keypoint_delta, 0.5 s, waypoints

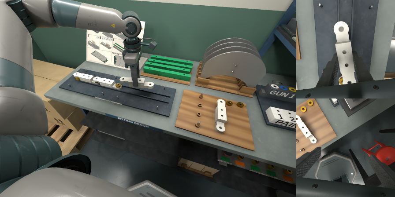R 412 200 128, 12 99 2, 52 -4 -85, 128. L -59 411 492, 1 100 0, -14 0 -99, 36. Base. Head 26 48. Camera 512, 0 74 67, 100 0 0

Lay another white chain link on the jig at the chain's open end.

R500500500499500500500500501 L454539519500500536497500464 B500500500 E499500
